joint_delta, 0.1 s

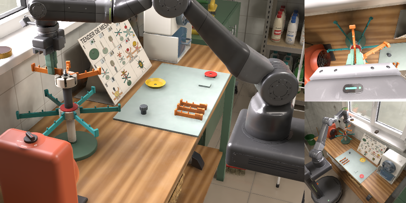R joints -23 58 29 0 93 24, 732 214 287, 0 0 -100, -1 -100 0, 5. Torso joints 537. Base. Camera 2 1255 859, 31 -82 -49, -94 -35 1

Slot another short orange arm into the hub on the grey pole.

R500500509500491500495 B500500500
